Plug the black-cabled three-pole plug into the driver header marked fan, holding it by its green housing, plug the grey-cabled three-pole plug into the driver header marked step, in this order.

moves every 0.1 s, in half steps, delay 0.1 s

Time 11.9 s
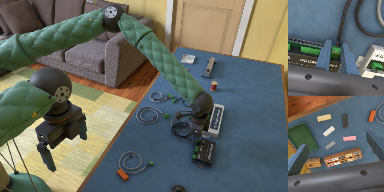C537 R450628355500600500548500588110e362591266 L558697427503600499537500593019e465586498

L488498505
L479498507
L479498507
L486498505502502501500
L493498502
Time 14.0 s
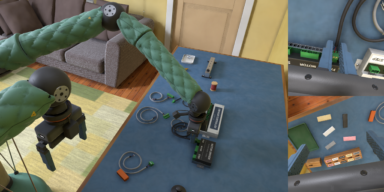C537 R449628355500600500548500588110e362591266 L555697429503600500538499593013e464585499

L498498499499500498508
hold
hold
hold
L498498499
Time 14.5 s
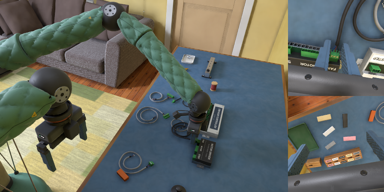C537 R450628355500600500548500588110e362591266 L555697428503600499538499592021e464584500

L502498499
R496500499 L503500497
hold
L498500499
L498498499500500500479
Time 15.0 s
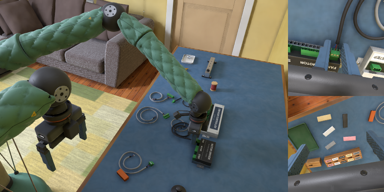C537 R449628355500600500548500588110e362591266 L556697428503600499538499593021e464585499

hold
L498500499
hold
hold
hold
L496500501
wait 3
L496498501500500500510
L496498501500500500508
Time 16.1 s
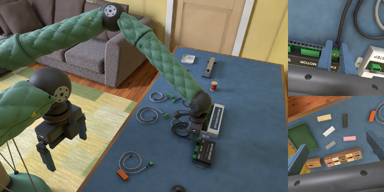C537 R449628355500600500548500588110e362591266 L556697428504600499538500593015e464585499

hold
L496498501
hold
hold
R498502499
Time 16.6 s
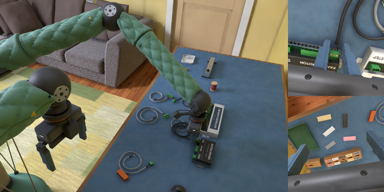C537 R450628355500600500548500588110e362591266 L556697428503600499538500593023e464585500

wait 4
L496496501
L496490501
L494482500
L490474499500498500500e500492485
L483470495500492500500
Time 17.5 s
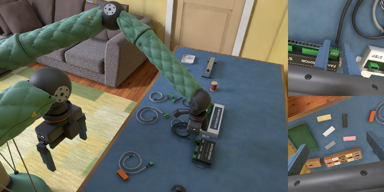C537 R450628355500600500548500588110e362591266 L555694428503600499538500593023e463583500

L474468489500488500500
L463470484500482500500
L454470477500476500500
L442470470501468502500e492474483
L432474462501462502500e494482492
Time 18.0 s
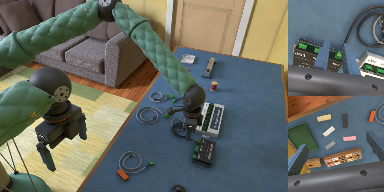C537 R449628355500600500548500588110e362591266 L546686423503600499519500598023e459573500

L421478455501454502500e496492499
L412484449499448502500e497492495
L409498446499446502500e501498490
L410510444499446502500e507504481
L415522448499448502500e511510476
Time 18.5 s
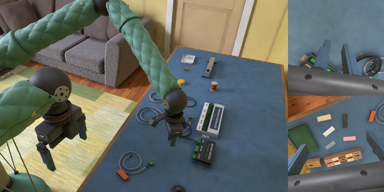C537 R449628355500600500548500588110e362591266 L524684410502600501474500597023e457569501

L426526451499454502500e513518477
L436530460499462502500e513518475
L447528467499468502500e510512470
L457524474498474501500e512518478
L466526480498482499500e517534490
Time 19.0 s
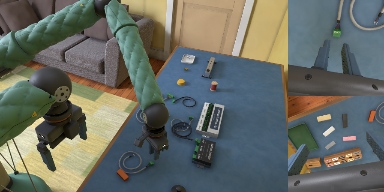C537 R450628355500600500548500588110e362592266 L509691400500600500444500583023e459571497

L480524488500488500500e517534492
L489524493500494500500e514524485
L495518496
L496512499
hold
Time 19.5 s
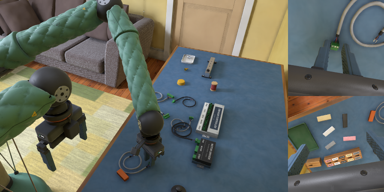C537 R450628355500600500548500588110e362591266 L506696398500600500439500579023e461575497

hold
hold
L496506499
L496512499
L498520499
L498522499
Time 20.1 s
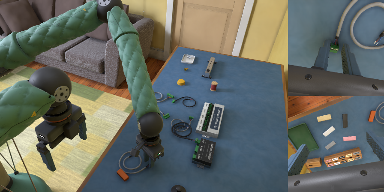C537 R449628355500600500548500588110e362591266 L506698398500600500439500580023e461576496

L498518499
L498510499
hold
hold
L496500499500500500477
hold
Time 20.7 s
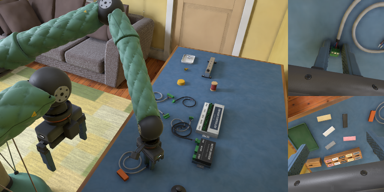C537 R449628355500600500548500588110e362591266 L507701398500600500439500580023e462577495

hold
hold
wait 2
L498492499
L498482499
L498462499
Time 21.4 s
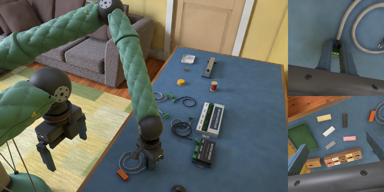C537 R450628355500600500548500588110e362591266 L506700398500600500439500580015e461576496

L498448501
L498430499
L498424499500502500500
L506416502500506500500
L515418506502512501500
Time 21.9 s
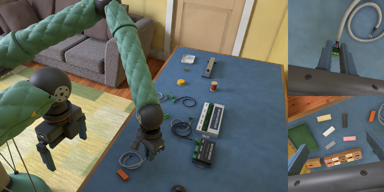C537 R449628355500600500548500588110e362591266 L507684398500600500440500580015e457569501

L525418509502520501500
L532420511502528501500
L544426514501538498500
L552438516501544498500
L561454519501550498500
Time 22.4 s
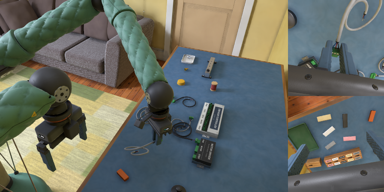C537 R449628355500600500548500588110e362591266 L516664401501600500462500592015e455566505

L565474520501554498500e519534491
L565502520501556498500e524544488
L567522521501556496500e528550483
L562544517501550496500
L554558515501544498500
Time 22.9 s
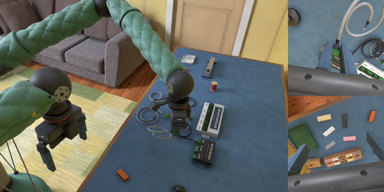C537 R450628355500600500548500588110e362591266 L533662407502600500509500600015e459576506

L542568512501536498500
L535570508499528498500
L525574507499520498500
L516572502501514498500
L508570500
